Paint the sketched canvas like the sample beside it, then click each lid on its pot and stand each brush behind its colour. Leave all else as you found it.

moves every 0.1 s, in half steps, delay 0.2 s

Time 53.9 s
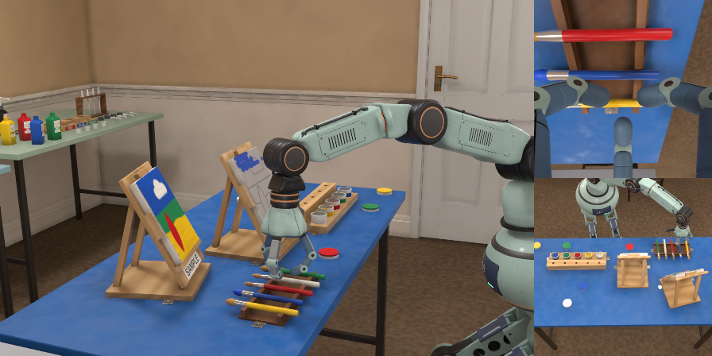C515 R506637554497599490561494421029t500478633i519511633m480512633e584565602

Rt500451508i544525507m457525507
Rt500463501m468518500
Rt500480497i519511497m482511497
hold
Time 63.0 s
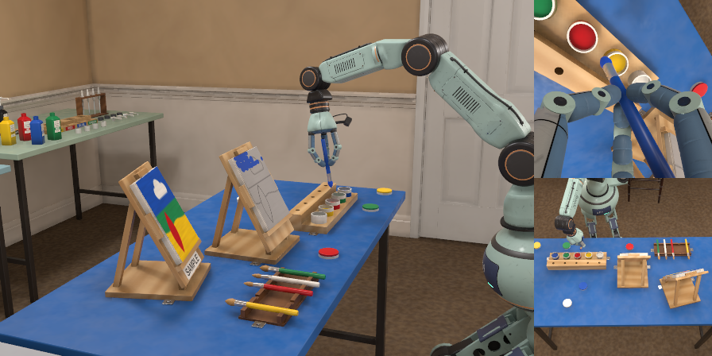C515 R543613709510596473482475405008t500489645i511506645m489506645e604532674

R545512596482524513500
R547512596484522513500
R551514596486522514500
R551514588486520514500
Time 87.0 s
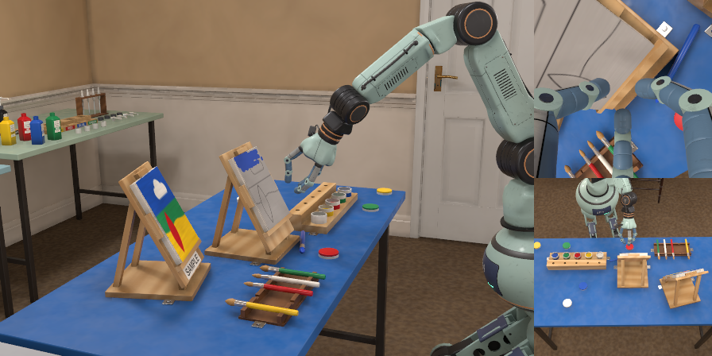C515 R518614641452585520583551480029t500477647i519511647m480511647e621513639

R522594503485494473500
R522572505485496478500
R516544505490498486500
hold
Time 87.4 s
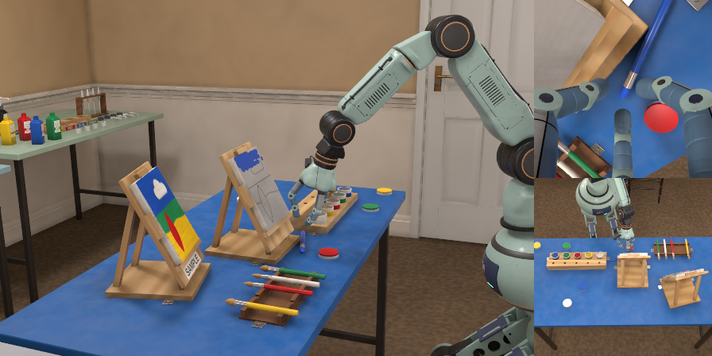C515 R523635641471595509593530480030t500477647i519511647m480511647e610520640

R502502500
hold
hold
R500514500
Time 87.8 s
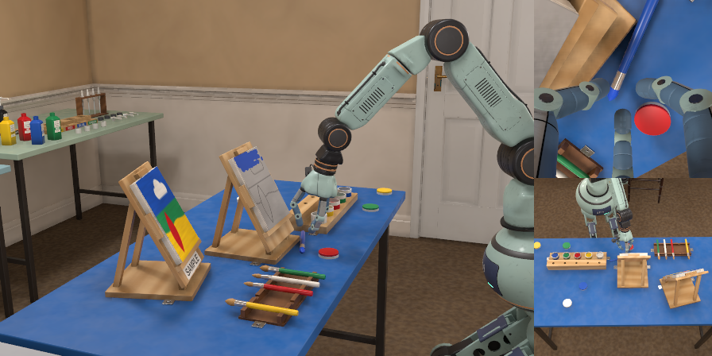C515 R525639641475597505594526479030t500477647i519511647m480511647e606522641

R498534500
R496542498
R496538498
R496532498
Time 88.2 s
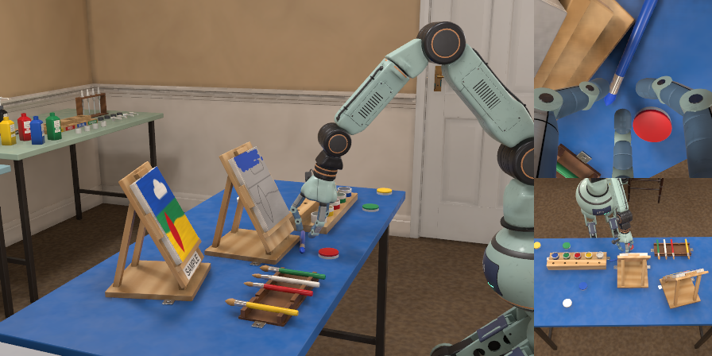C515 R525644641475597505594526479030t500477647i519511647m480511647e605523641

R496526500
R496522502
R496520502
R496514500
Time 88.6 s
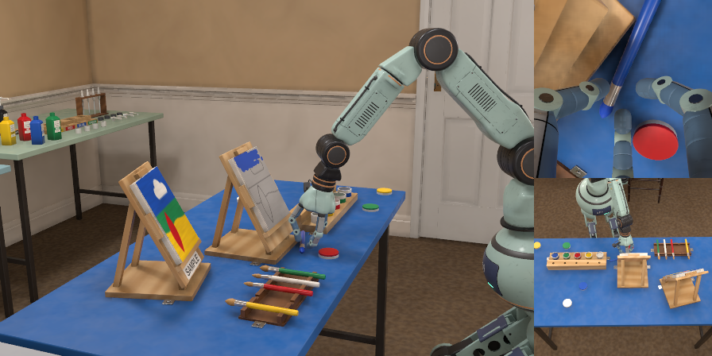C515 R523651641475597506594526479030t500477647i519511647m480511647e600528641

R498506500
hold
Rt500505500i496498500m504498500
hold
Rt500505500
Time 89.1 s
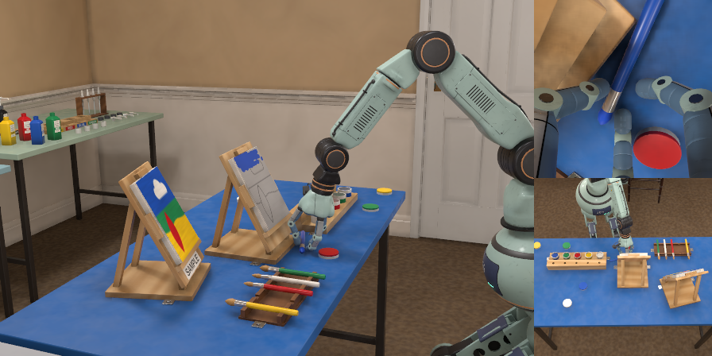C515 R523652641475597505594526479029t500477647i519511646m481511646e599529641

Rt500505500i496498500m504498500
Rt500501500
Ri497498501m504498501
Rt500499499i496498500m504498500
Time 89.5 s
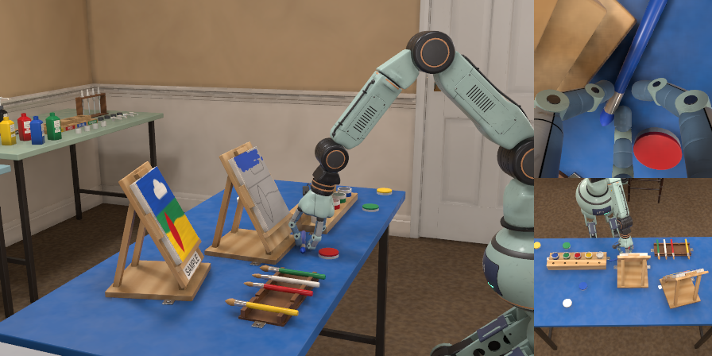C515 R523652641475597505594526479019t500483647i515509646m485509646e599529641

Ri496498500m504497500
Ri495497500m505497500
hold
Ri496497500m504497500
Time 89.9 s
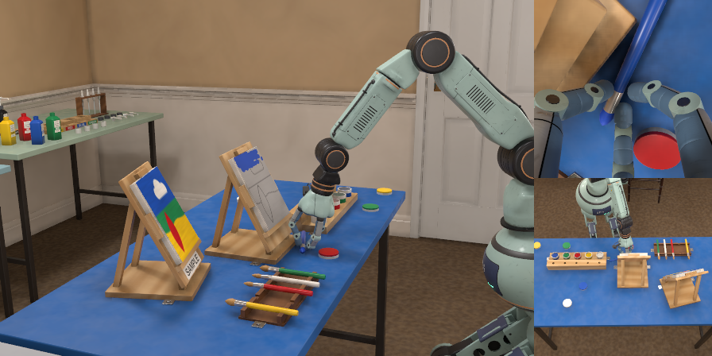C515 R523652641475597505594526479015t500481647i511507647m488507647e599529641

Ri495497500m505497500
Ri495497500m505497500
Rt500502499i497499498m502498498
Rt500506498i494497495m506496495
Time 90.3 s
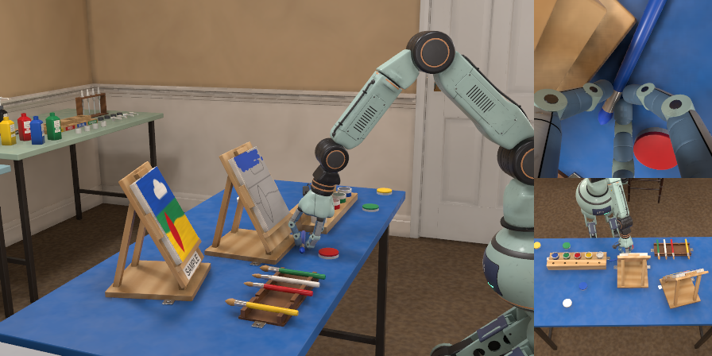C515 R523652641475597505594526479009t500480647i507504647m492505647e599529641

hold
Rt500506498i494497496
Rm506496497
hold
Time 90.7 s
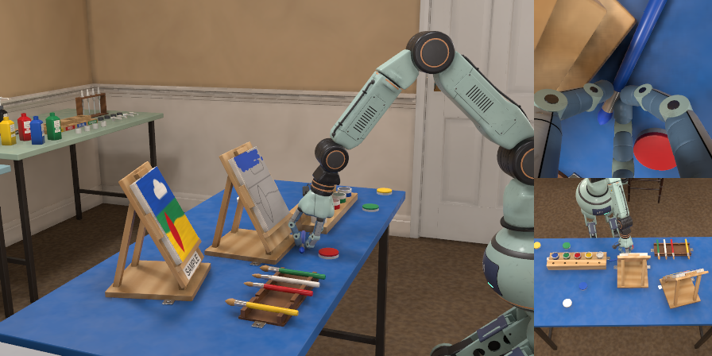C515 R523652641475597505594526479006t500481646i506502646m493504646e598529641

hold
R502500492
R504498486
R506498486500502500500
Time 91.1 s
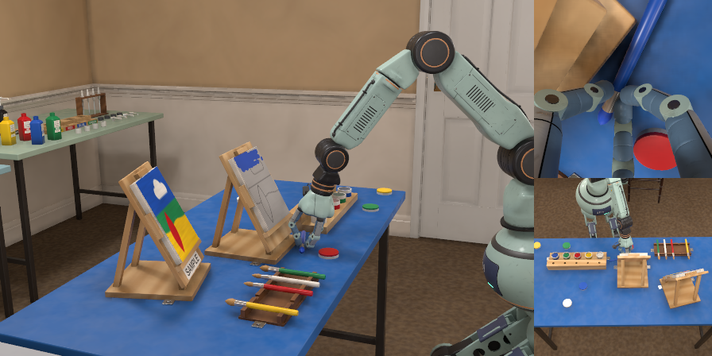C515 R523652641475597505594526479005t500481646i506502646m494504646e599529641

R504498490500504500500
R504500494500506500500
R504500494500508500500
R504500494500508500500
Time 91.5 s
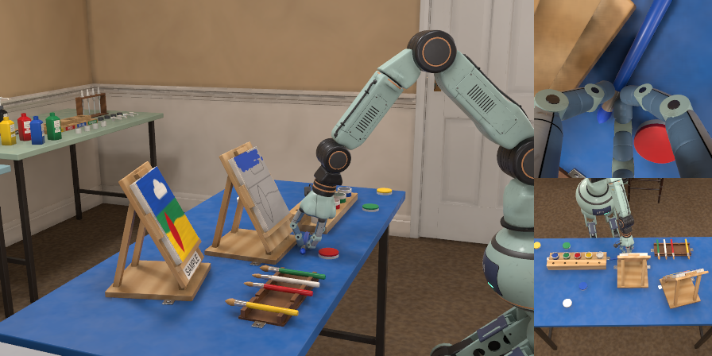C515 R524652639475597506594526478005t500482646i506502646m494504646e599528640

R504500494500508500500
R504500496500508500500
R504500494500508500500
R504500494500506500500
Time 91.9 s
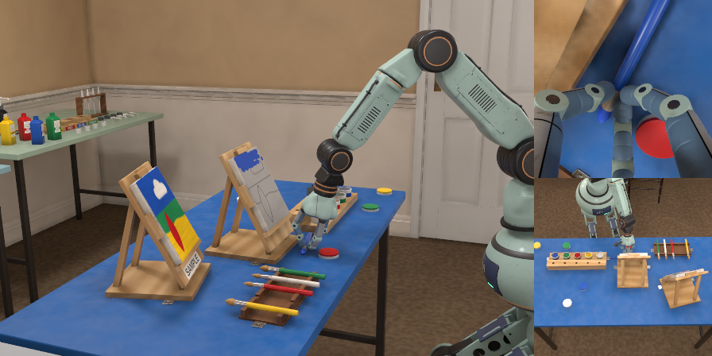C515 R525652638475597507593526472005t500483646i506502646m494504646e599528639

R504500494500506500500
R504500494500508500500
R504502494500508500500i494498497
R504504496500506500500
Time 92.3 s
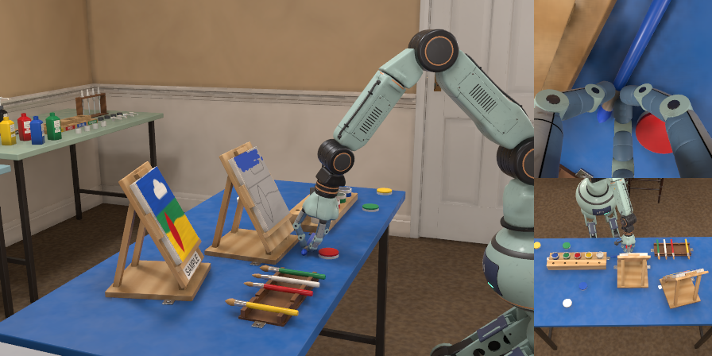C515 R525652637475597509591526468004t500483646i506502646m494504646e600528638

R504504498500504500500t500503499i495498498m504497498
Rt500501500i498500499m501499499
Rt500498500i501501500m499501500
Rt500496500i503502500m497502500
